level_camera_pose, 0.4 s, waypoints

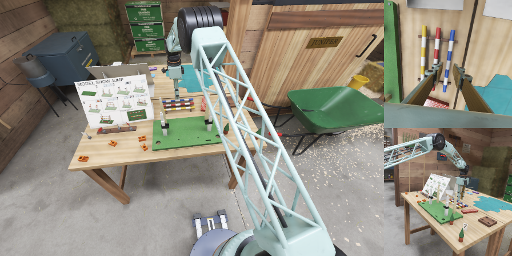R -114 678 941, 0 100 0, -13 0 99, 35. Base. Camera 754, 0 75 66, 100 0 0
R472669485500600500487500599035 B500500500

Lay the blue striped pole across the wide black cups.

R472679486500600500487500599034
